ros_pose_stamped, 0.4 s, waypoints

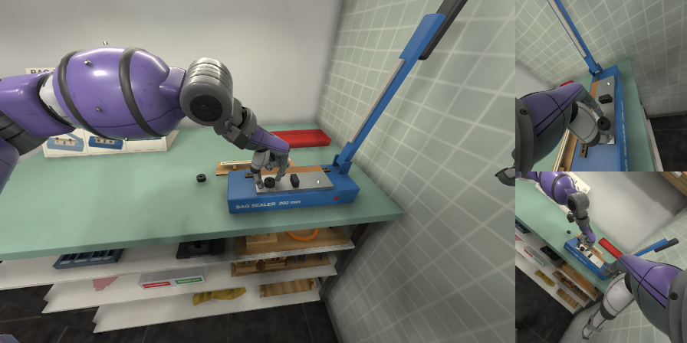R 338 -152 261, 0 0 -100, 80 60 -1, 96, tips 15 -12 123, 21 106 124, 4 106 125, -13 107 122. L 504 118 85, 0 0 -100, -81 59 0, 19, tips 16 -23 124, 16 -71 125, 6 -43 74, -10 -40 66. Base. Head 22 37. Camera 214 32 338, 74 30 -61, 37 -93 0
right_pose: {position: {x: 0.3381, y: -0.1516, z: 0.2609}, orientation: {x: -0.447, y: -0.894, z: 0.003, w: 0.000}}
right_gripper: {position: 0.0960}
right_thumb: {thumb_x: 0.0150, thumb_y: -0.0120, thumb_z: 0.1231}
right_index: {index_x: 0.0211, index_y: 0.1057, index_z: 0.1242}
right_middle: {middle_x: 0.0040, middle_y: 0.1063, middle_z: 0.1253}
right_ring: {ring_x: -0.0125, ring_y: 0.1067, ring_z: 0.1216}
left_pose: {position: {x: 0.5043, y: 0.1185, z: 0.0847}, orientation: {x: 0.451, y: -0.892, z: 0.000, w: 0.001}}
left_gripper: {position: 0.0185}
left_thumb: {thumb_x: 0.0155, thumb_y: -0.0234, thumb_z: 0.1242}
left_index: {index_x: 0.0155, index_y: -0.0706, index_z: 0.1253}
left_middle: {middle_x: 0.0061, middle_y: -0.0434, middle_z: 0.0740}
left_ring: {ring_x: -0.0104, ring_y: -0.0405, ring_z: 0.0658}
base: {forward: 0.0000, left: 0.0000, turn_left: 0.000}
head: {pan: 0.380, tilt: 0.651}

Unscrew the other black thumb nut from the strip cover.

right_pose: {position: {x: 0.3381, y: -0.1517, z: 0.2610}, orientation: {x: -0.447, y: -0.894, z: 0.003, w: 0.000}}
right_thumb: {thumb_x: 0.0149, thumb_y: -0.0120, thumb_z: 0.1231}
left_pose: {position: {x: 0.5052, y: 0.1180, z: 0.0836}, orientation: {x: 0.123, y: -0.992, z: -0.002, w: 0.000}}
left_gripper: {position: 0.0118}
left_thumb: {thumb_x: 0.0154, thumb_y: -0.0286, thumb_z: 0.1242}
left_index: {index_x: 0.0154, index_y: -0.0658, index_z: 0.1253}
left_middle: {middle_x: 0.0060, middle_y: -0.0435, middle_z: 0.0743}
left_ring: {ring_x: -0.0104, ring_y: -0.0396, ring_z: 0.0663}
